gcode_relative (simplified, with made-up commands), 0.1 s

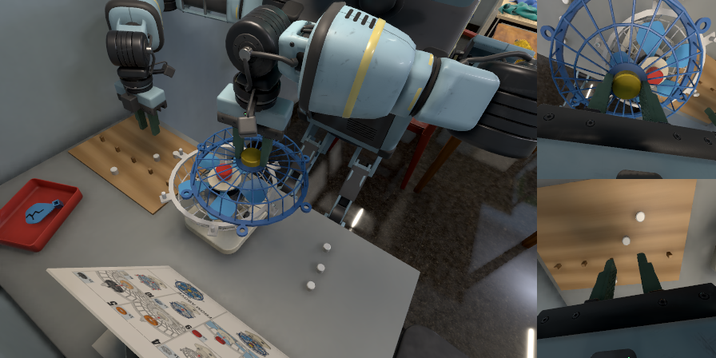R 432 -395 130, 1 -1 -100, -10 99 -1, 32. L 466 -45 270, -1 0 -100, 24 -97 0, 38. Base. Camera 789 164 644, -59 -31 -75, -55 83 10

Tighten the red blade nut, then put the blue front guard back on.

T1 G91 G1 X-0.2 Y-0.1 Z-19.2 A0.0 B0.1 C3.8 S31.6
T2 G91 G1 X1.2 Y-18.6 Z-5.4 A0.0 B0.0 C0.0 S0.0
